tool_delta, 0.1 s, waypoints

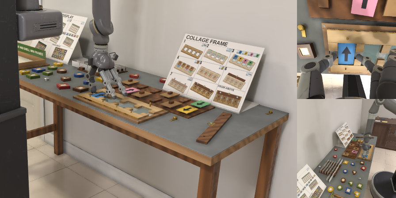R -183 503 1594, 0 100 0, 75 0 -67, 58, tips 0 -42 176, 30 124 158, 0 40 178, -30 123 159. Base. Camera 539, 2 32 95, 100 -6 0

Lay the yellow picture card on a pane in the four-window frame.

R524557468500500500501t500500500i500501499m500500500r500501499
